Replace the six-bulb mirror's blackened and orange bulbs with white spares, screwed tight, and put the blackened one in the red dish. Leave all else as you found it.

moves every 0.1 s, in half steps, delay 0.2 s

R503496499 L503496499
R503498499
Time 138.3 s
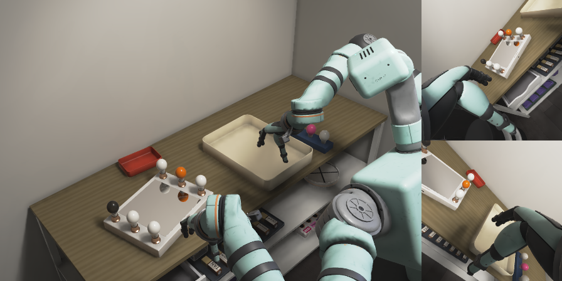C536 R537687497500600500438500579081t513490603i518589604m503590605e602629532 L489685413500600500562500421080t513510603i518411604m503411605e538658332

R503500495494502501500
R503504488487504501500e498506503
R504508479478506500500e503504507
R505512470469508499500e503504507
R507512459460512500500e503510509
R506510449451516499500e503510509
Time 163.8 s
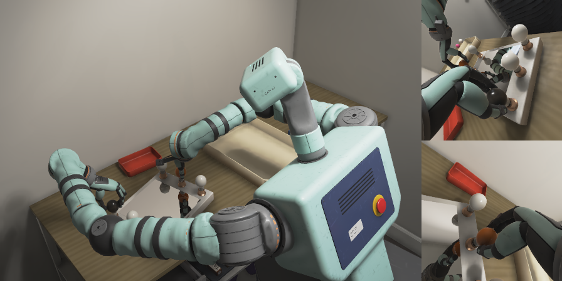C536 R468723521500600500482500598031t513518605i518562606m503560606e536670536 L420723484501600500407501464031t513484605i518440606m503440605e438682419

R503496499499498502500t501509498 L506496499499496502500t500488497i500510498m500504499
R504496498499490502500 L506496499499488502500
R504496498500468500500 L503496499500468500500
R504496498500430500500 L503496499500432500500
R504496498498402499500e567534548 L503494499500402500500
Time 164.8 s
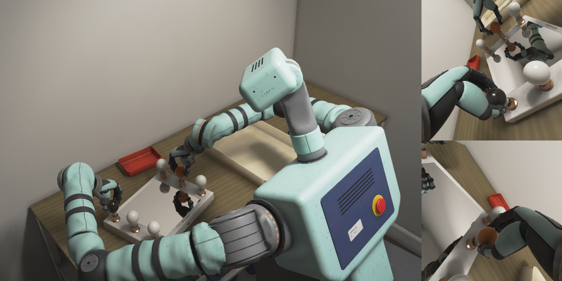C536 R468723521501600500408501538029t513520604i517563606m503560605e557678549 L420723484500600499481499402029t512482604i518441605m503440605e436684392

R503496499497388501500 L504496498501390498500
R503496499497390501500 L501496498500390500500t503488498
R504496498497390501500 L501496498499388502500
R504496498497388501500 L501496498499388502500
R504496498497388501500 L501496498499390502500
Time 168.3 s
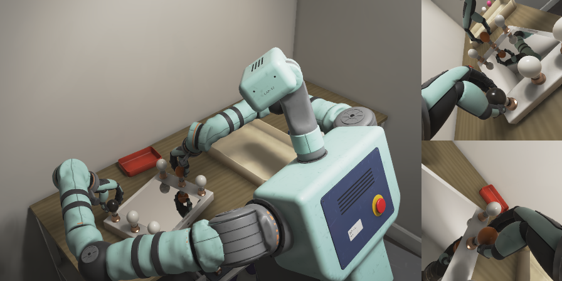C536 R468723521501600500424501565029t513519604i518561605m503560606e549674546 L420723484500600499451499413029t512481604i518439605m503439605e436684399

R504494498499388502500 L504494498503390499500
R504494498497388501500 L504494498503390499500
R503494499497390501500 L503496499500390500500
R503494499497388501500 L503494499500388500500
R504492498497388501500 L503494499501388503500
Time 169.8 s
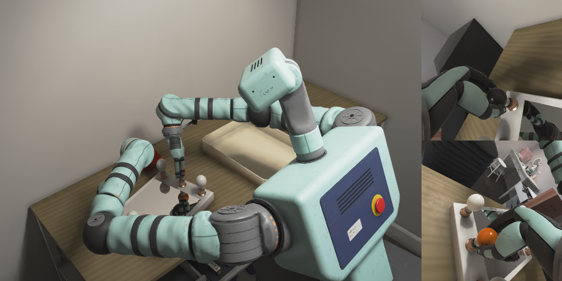C536 R468722521500600500511500401030t512517605i517560606m503559605e534676533 L419722484500600500596500530029t513482604i518440605m503441605e436678416

R506496499500522500500t500499500 L503496499500522500500i500499500
R506498499500556500500t500499500i500502500m500502500 L504498500500556500500t500502500i500499500m500498500e497522460
R504500500500592500500t500498500i500502500m500502500 L506498499500590500500t500502500i500498500m500497500
R504500500500608500500t500496500i500505500m500505500 L503498499500608500500t499504500i500496500m500495500
R504498500500610500500t501495500i500506500m500507500 L501496498502612501500t500505500i500494500m500494500
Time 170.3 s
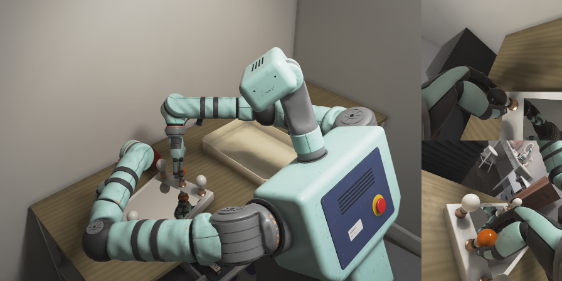C536 R468722521501600501479501402034t512515605i518562606m503561605e545679542 L420722484501600500600499498033t513484605i518437605m503439605e435681407

R503496499499610502500 L501496498502612501500t500504500i500496500
R503498499499610502500t501498500 L503496499502612501500
R503498499499610502500e520482513 L503498499501610498500
R502496497499610502500 L501498498501610498500
R501496498502610501500 L498496499501610498500
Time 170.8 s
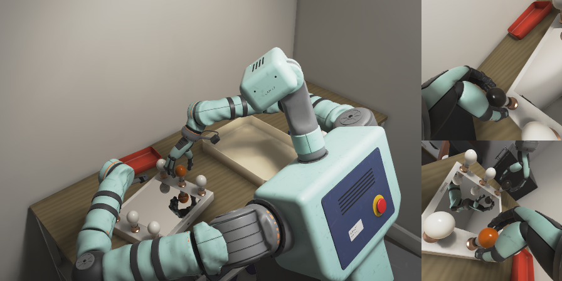C536 R468723521501600501409501459045t513511605i518568606m503568606e559677551 L420722484500600499558499418044t513489605i518432605m503433605e435681391

R500496500502612501500 L500496500501610498500m501500500
R500496500502612501500 L502496501501610498500
R502496501502612501500 L504494500503612499500
R502494501503612499500 L504494500502612501500
R503494499501604498500t500504500i500497500m500497500e423470443 L504496500499604502500t500497500i500503500m500503500
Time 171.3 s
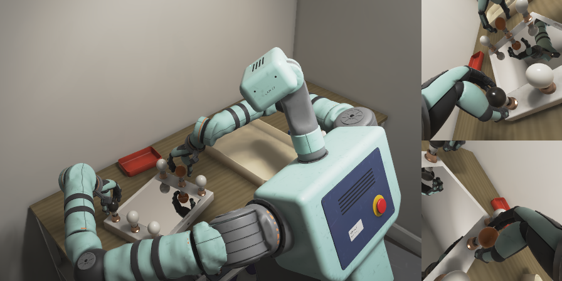C536 R468723521500600499425501566045t513510605i518568606m503568605e548673545 L419723484500600500450500414044t513489605i518432605m504432605e435683402

R503494499503572499500t500509500i500492500m500491500 L504494500499572502500t500491500i500508500m500508500
R503494499503534499500t500513500i500488500m500488500 L504494498499534502500t500488500i500512500m500512500
R504494498501506498500t500512500i500487500m500487500 L504496498499506502500t500489500i500513500m500512500
R504496500501482498500t500501499i500498499m500500499 L504496498499482502500t500497500i500501500m500502500
R503498499498442499500t500505498i500496498m501500498 L504496498497442501500t500495498i499503498m500499499
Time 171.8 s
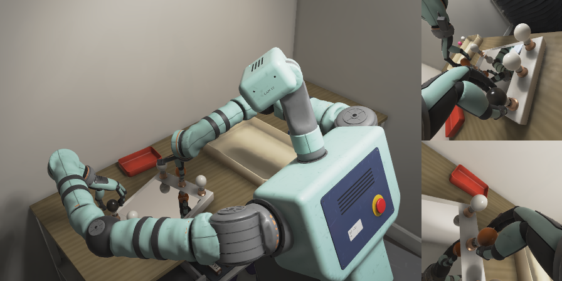C536 R468723521499600500480500598032t513517605i518562606m503561606e536667537 L420722484501600501408501462031t513483605i518439606m504439605e437681417

R504498498498408499500t500510497i500493497m501499498 L501498498497406501500t502489497i499505498m500500498
R504496498500394500500t500511497i500491498 L501496498500392500500t503487497i499507498m500502499
R503494499499390502500t500511498i500490498m500496499 L501494498502388501500m500503499
R503494499499388502500m500495499 L503496499502388501500i499509498m500505499
R503494499499388502500t501510498i499490498 L504496498502388501500
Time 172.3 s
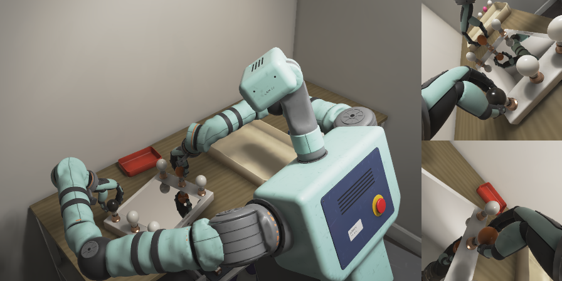C536 R468723521501600500421501562029t513519604i518561605m504560605e552675547 L420722484500600499454499411029t512481604i518440605m504440605e435682396

R504496498500390500500 L504496498503390499500m500504499
R504494498500390500500 L504496498503390499500
R503494499497390501500 L504496498502390501500
R503494499496390500500 L503494499502388501500
R502494497497388501500 L503494499500388500500
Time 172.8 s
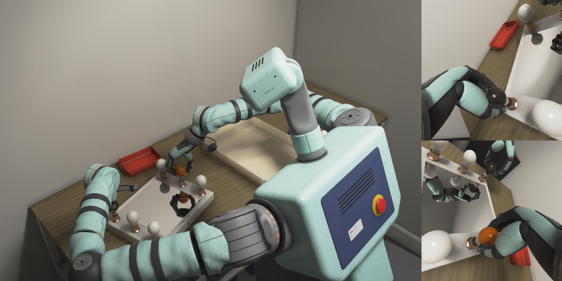C536 R468723521501600501407501463029t513520604i517561605m503560605e559678550 L420722484501600499554499416028t512481604i517439605m503440605e434678391

R502492497499388502500 L503494499499388502500
R505492496500390500500 L503492499499388502500
R505490496500394500500 L503490499499394502500
R505488496502426501500 L503490499498428503500
R505488496502462501500 L503488499498462503500
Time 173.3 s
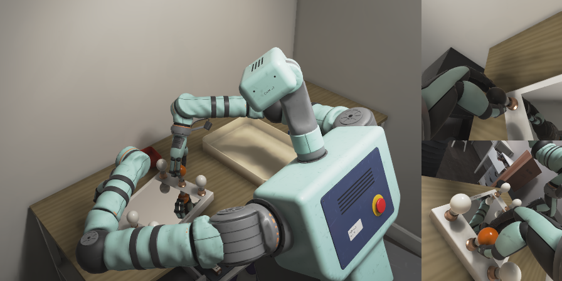C536 R468722521500600500474500403029t512519604i517561605m503560605e544679541 L420722484502600500600498494028t513481604i517440605m503441605e435679407

R507490497503484499500 L506488499501484503500
R506490499
hold
R507490497 L503490499500500500500
hold
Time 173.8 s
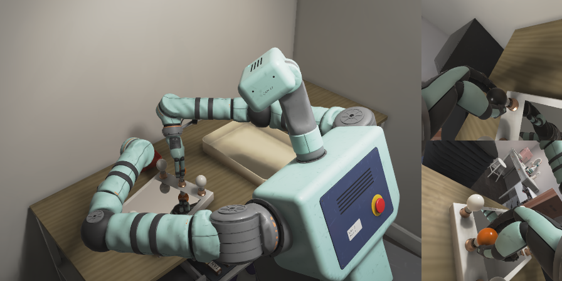C536 R468722521500600499512499401029t513518604i517560605m503559605e534676532 L419722484500600500595500530029t512482604i517440605m503441605e435675416

hold
R506492499500502500500t501509498i500494499m500498499 L504492498500502500500t501490498i500506499m500502499
R506494499500506500500t500503500i500498500m500499500 L506494499500506500500t500497500i500502500m500501500
R507494497500512500500t500499500i500501500m500501500 L506494499499510502500t500501500i500499500m500499500
R507496497500522500500t500499500m500501500 L504496498499522502500t500502500i500499500m500499500
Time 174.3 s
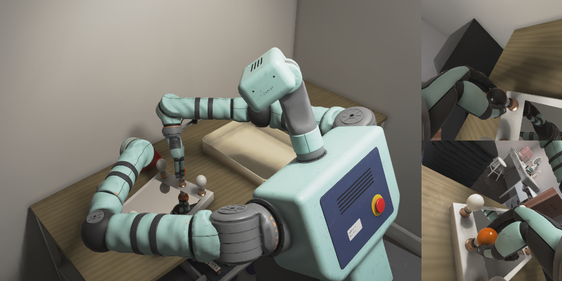C536 R468722521500600500510500401029t513518604i517560605m503559605e534676532 L419722484500600500596499529029t512482604i518440605m503441605e435676416

R506498499500556500500t501499500i500502500m500502500 L503498499500556500500t500502500i500499500m500498500
R504500500502590501500t501499500i500503500m500503500 L503498499501590498500t500502500i500498500m500497500
R504500500502608501500t501495500i500506500m500507500 L503498499500606500500t500505500i500495500m500493500
R504496500499612502500 L503496499500612500500t500505500i500494500
R503496499499610502500t500497500m500505500 L503496499502612501500i500496500
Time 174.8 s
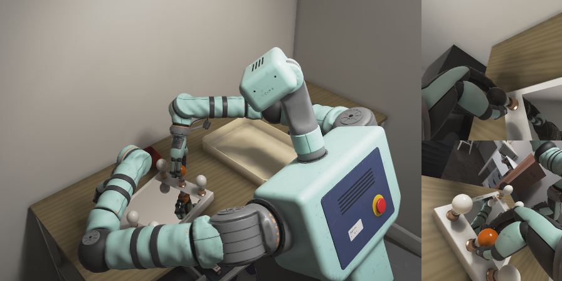C536 R468722521501600501460502409035t513515605i517563605m503562605e545679541 L420722484501600500598499478035t513485605i518437606m503438605e435680406

R503498499499610502500i500502500 L501496498503612499500
R503496499499610502500 L501496498501610498500m500499500
R501496498499610502500 L501496498501610498500
R501496498499610502500 L500496500501610498500
R500496500502610501500 L500496500501610498500
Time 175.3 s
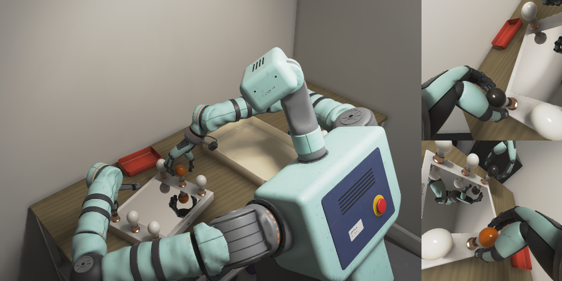C536 R468722521501600500401501489044t513511605i517568605m503568605e560676551 L420722484500600499530499405044t512489605i518432606m503432605e435679389

R502496501502612501500 L503496499503610499500
R502496501502612501500 L504496500502612501500
R502494501503612499500 L504494500500612500500
R503494499503606499500t500503500i500497500m500497500 L504494500500604500500t500497500i500503500m500503500
R503494499503572499500t500509500i500492500m500491500 L503494499499572502500t500491500i500508500m500508500
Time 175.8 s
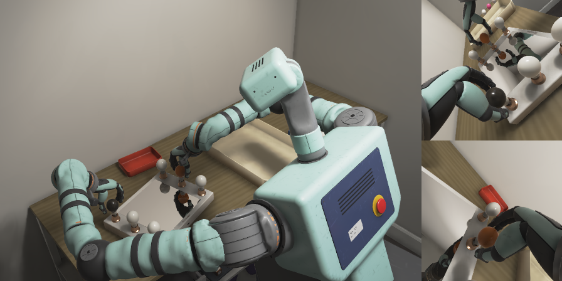C536 R468723521500600499440501580045t513511605i517568605m503568605e548673545 L420722484500600500433500426045t512490605i518432606m503432605e435683401

R504494498501534498500t500512500i500488500m500488500 L503494499498534503500t500488500i500512500m500512500
R504496498501506498500t500512500i500488500m500488500 L506494499499504502500t500488500i500513500m500512500
R503496499501482498500t500501500i500498500m500500499 L504496498499482502500t500497500i500502500m500502500
R504498498498442499500t500505498i500496498m501501498 L501498498499442502500t501494498i500503498m500498499
R504498498498408499500t500510497i500493497m501499498 L501498498499406502500t503489497i500506497m500500498
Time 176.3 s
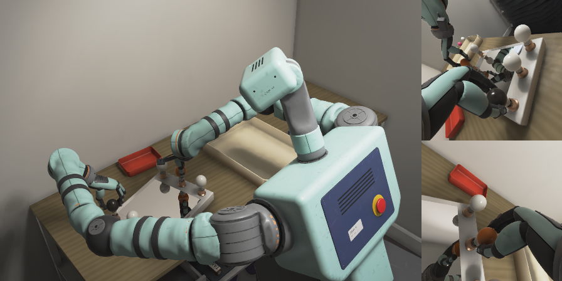C536 R468722521500600500475500597029t513518605i518561606m503559606e538669537 L420722484500600500410501457030t511483605i518441607m503442606e436681416

R503496499500392500500t500511497i500491498e573534549 L501496498500392500500t503487497i499509498m500502499
R503496499499390502500i500489498m500495499 L503494499500390500500m500503499
R503494499499390502500 L504494498502388501500i499510498m500504499
R503494499500388500500 L504496498503388499500
R504496498500388500500t501510498 L504496498503390499500
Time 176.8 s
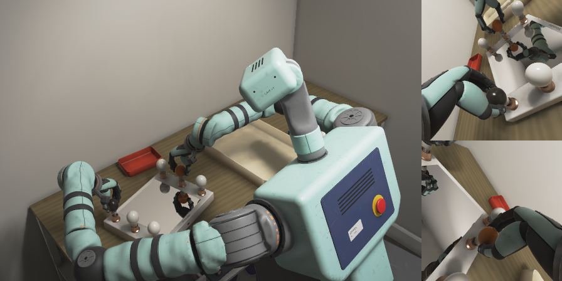C536 R468722521501600500406501535028t513520604i518561605m503560605e556676549 L420722484500600498485498401029t512482604i518440606m503440605e435681392

R504496498497390501500 L504496498502390501500
R504494498497390501500 L504496498502388501500
R504494498497388501500 L503494499502388501500
R502494497498388499500 L503494499500388500500
R502492497498388499500 L503494499499388502500
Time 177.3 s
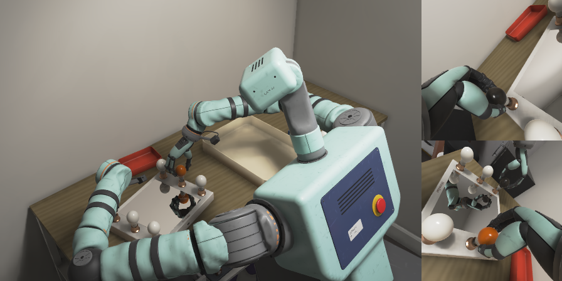C536 R468722521501600501416501445028t512520604i518561605m503560605e559678550 L420722484501600500570499429029t512481604i518439606m503440605e434678391

R505492496498390499500 L503492499499388502500
R505490496497396501500 L503490499499396502500
R504490498500426500500t503511498i499491498 L503490499500428504500
R502492497502462501500 L503488499500462504500
R505494496503486499500 L503488499499484502500
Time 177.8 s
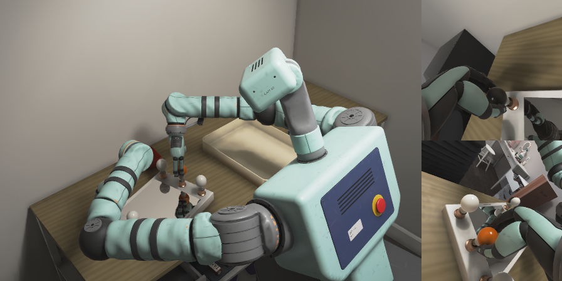C536 R468721521500600499500499400028t512519604i518560605m503559605e539677537 L420722484501600500598499519029t513482604i518440606m503441605e435677412

hold
hold
R503496499500500500500m500498500 L503498499500500500500
hold
hold
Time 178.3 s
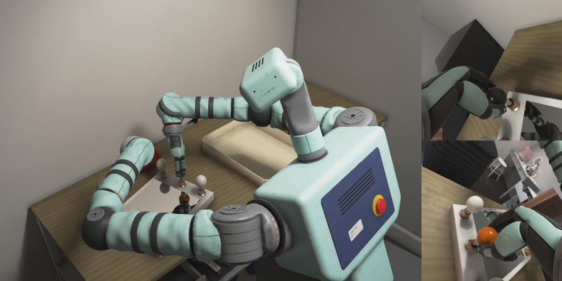C536 R468721521500600500511500401028t514518605i518560605m503558605e534676532 L420721484500600500595500530029t513482605i518440606m503441605e435675416

R504486498500508500500 L503484499500506500500
R504474498500516500500 L503472499500512500500t500488497m501502500
R506464499500524500500t500512497 L504462500500516500500
R507456500500532500500 L504456500500522500500
R509448504499534502500 L503448507500524500500
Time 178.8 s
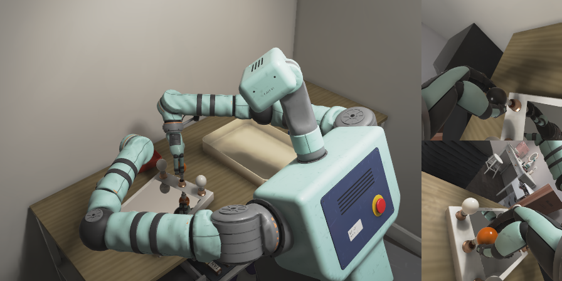C536 R468718521501600500503500400028t514518605i518560605m503559605e535675534 L420718484500600500597500524029t513482604i518440606m503441605e435674415

R516444508499534502500 L503444514502524501500
R528446516500536500500 L505446525506524502500
R538454522500536500500e557478541 L507452538512526500500
R546466528498534499500 L507464548517526499500
R551478531498534499500 L507478552523524498500
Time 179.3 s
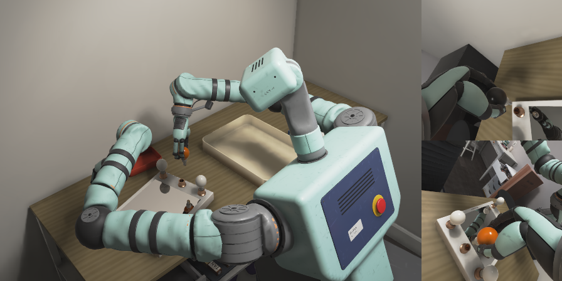C536 R472704524500600501470501404028t513519604i518560605m503559605e547671545 L420705489500600503600500502029t512482604i518440606m504441605e434670414

R555490533500534500500 L506488556525524497500
R555494533500534500500 L505494558525524497500
R555496533500534500500 L508498558527524496500
R555496533500534500500 L506498556528524494500
R555498533498534499500 L506498554526526493500
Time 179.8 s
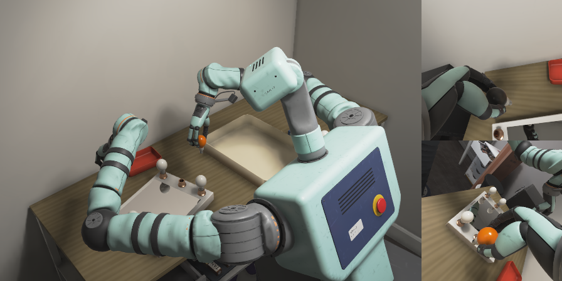C536 R487701533500600501438500421028t513519604i518560605m503559605e572668556 L422701507507596525597499476029t512482604i518440606m504441605e436677417

R555498533498534499500 L505500548524526492500
R551496531500534500500 L504498541525524490500
R546496528500534500500 L503498533524524489500
R538496522500534500500 L502500523520520491500
R531496518500532500500 L500500514514512493500
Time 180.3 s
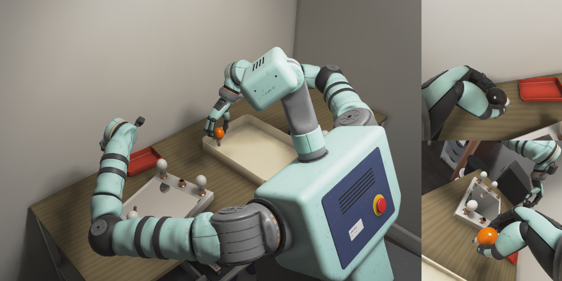C536 R501701543500600500416500446028t513519604i518560605m503559605e592665559 L423701520523588542589499453029t512482604i518440606m504441605e438683418

R524496515500526500500 L500498507508506495500
R518498509498520499500
hold
R503496499
Lt502488498m500503499
